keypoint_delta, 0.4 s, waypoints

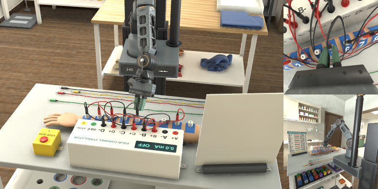R -10 897 1284, -18 83 -53, -94 1 34, 11. Base. Camera 1035, 0 54 84, 100 0 0

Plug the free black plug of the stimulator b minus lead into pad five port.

R500503499490499502510499495 B500500500
